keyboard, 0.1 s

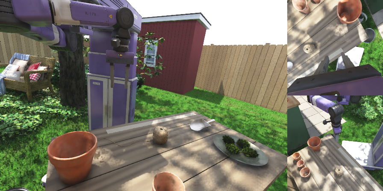R -96 141 579, 0 100 0, -99 0 -14, 48. Camera 415, 3 30 96, 100 -9 0

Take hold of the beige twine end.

> a5 f23 s5 q4 x12
